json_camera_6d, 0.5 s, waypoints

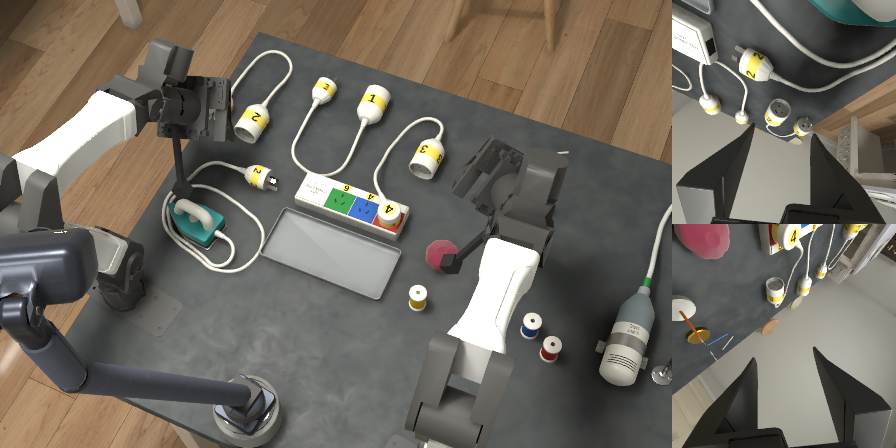R 211 -57 1360, -11 -50 86, -84 -41 -35, 72. L -209 -147 1528, 37 -5 93, -93 -10 36, 72. Camera 1346, -5 -49 -87
{"right": {"position": [0.211, -0.057, 1.360], "rotation": [-0.531, 0.759, 0.377, -0.840, -0.413, -0.352], "gripper": 0.072}, "left": {"position": [-0.209, -0.147, 1.528], "rotation": [-0.074, 0.994, 0.083, -0.926, -0.100, 0.364], "gripper": 0.072}}

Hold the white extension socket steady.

{"right": {"position": [0.114, -0.150, 1.407], "rotation": [-0.644, 0.755, 0.122, -0.600, -0.400, -0.693], "gripper": 0.069}, "left": {"position": [-0.195, -0.164, 1.537], "rotation": [-0.223, 0.963, 0.151, -0.916, -0.260, 0.304], "gripper": 0.069}}
